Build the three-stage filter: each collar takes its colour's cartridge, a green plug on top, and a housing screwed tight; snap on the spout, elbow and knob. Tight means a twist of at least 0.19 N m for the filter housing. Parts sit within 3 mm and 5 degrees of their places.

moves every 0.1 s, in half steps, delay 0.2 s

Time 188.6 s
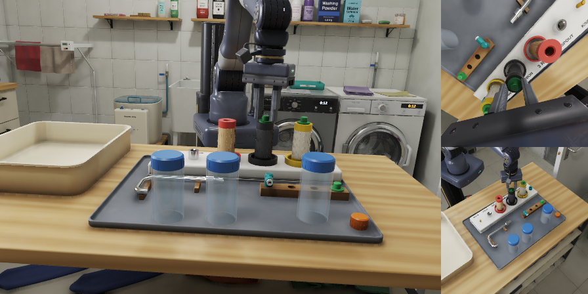C516 R528542462499600501415499553030e517453540

R555492456500480500500
R566522444500476500500
R566538444500474500503
R566546444499474499500
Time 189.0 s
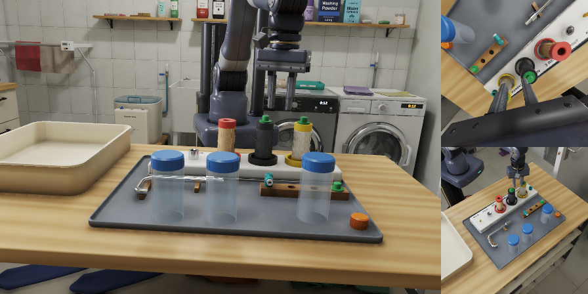C516 R538538453499600501409499542030e522459533

R565544446499474499500
R565544446499474499500
R563546447500476500500
R557554450500476500500
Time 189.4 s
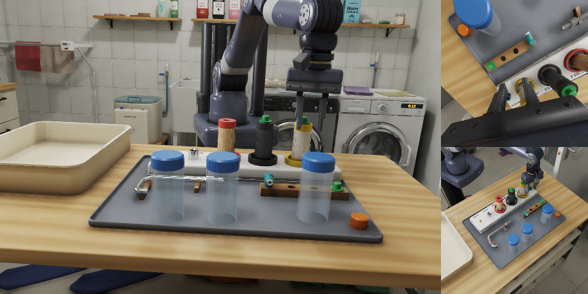C516 R553548441499600501403499523033e530473521

R548562457499476499500
R532564473499480499500
R514558489499486499500
R503532497
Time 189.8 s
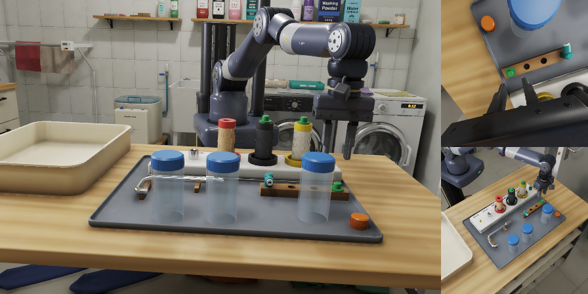C516 R563559432499600501400499508033e536489512

hold
hold
hold
R497514500
R497530500
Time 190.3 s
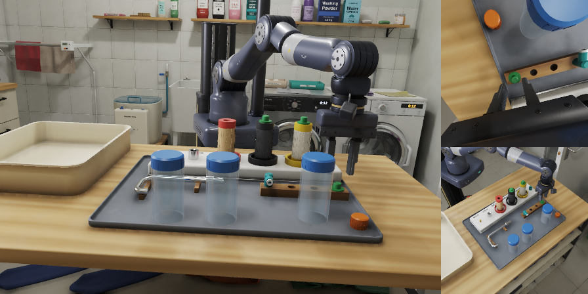C516 R565565431499600500400499503033e538494510

R496536501
R499528501
R499514501497500500500
hold
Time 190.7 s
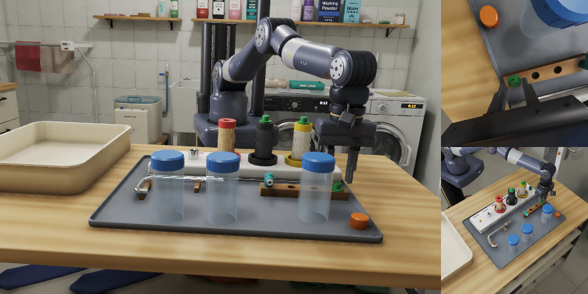C516 R564571431499600500400499503033e538496509

R499498501
R499500501500500500467
hold
hold
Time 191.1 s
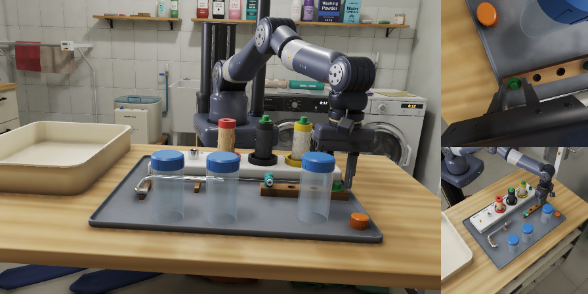C516 R564573431499600499400499503033e538495510

hold
hold
hold
hold
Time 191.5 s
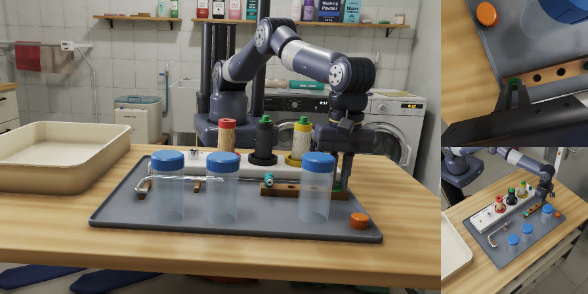C516 R564573431499600499400499503014e538495510

hold
R496462504
R489426509
R468412519
R448422530
R432432537
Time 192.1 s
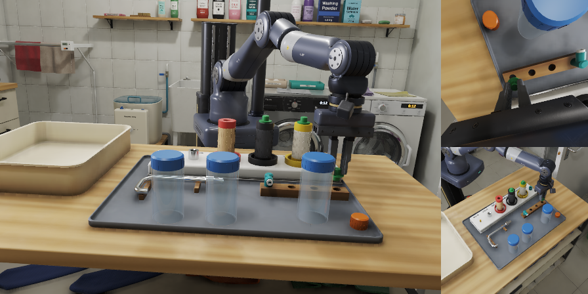C516 R561561433499600499400499503014e536487513

R423442545
R417452547
R414458548
R413464549
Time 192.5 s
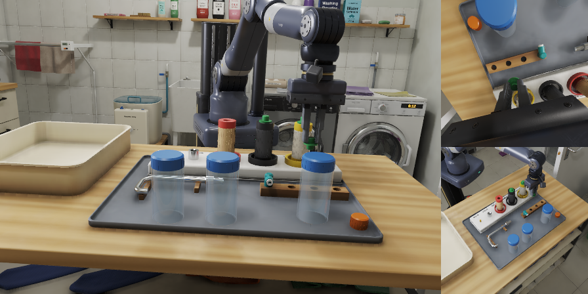C516 R545548441500600499400500503014e526470522

R414468550
R411468550
R413468549
R411468550
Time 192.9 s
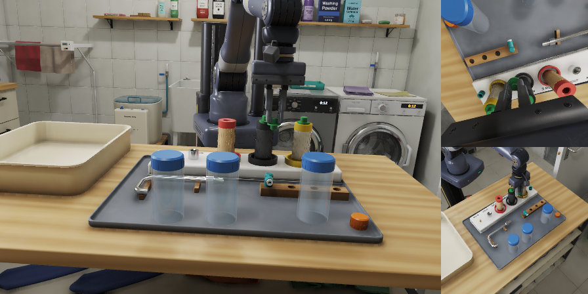C516 R526541452500600499400500503014e517459533

R416474549
R430492540
R448510530
R472510517
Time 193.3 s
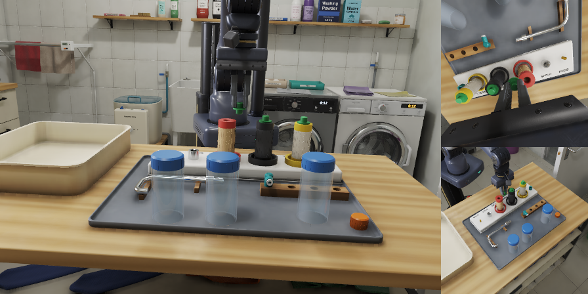C516 R509536461500600499400500503014e509452542

hold
hold
R500500500
hold
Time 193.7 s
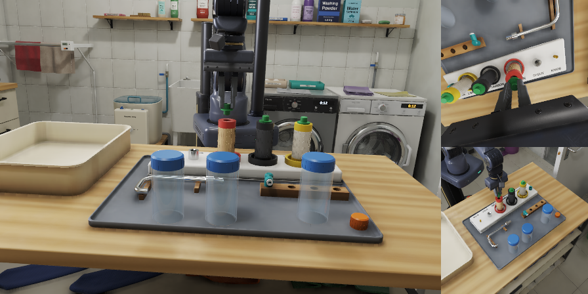C516 R505538463499600500400499503014e508451543

hold
R501508504
R501518504501500499500
R500524503
R499524501
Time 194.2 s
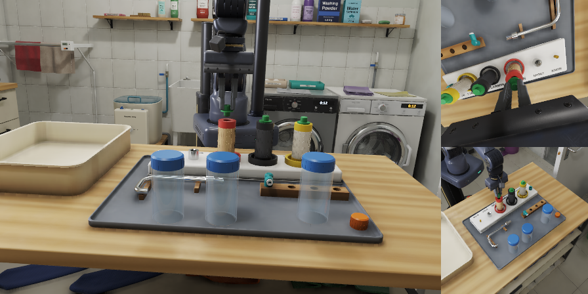C516 R505540463500600500400500503014e508451543

R499524501
R500528503
R500534503501500501500
R500534503
